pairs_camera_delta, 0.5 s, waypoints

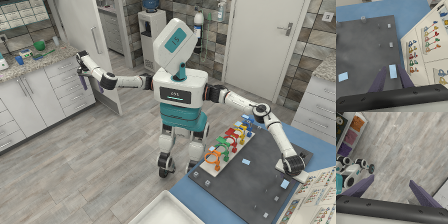R -527 -158 1546, 5 77 64, -93 -19 30, 128. L 618 342 1123, 34 48 81, 73 41 -54, 41. Base. Camera 1079, -5 -77 -64

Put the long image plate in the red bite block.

R: position x=+0 y=+0 z=+0 | L: position x=+2 y=+27 z=+20 rotation rx=-0.2 ry=+0.0 rz=+0.3 | base forward=+0 left=+0 turn_left=+0.0
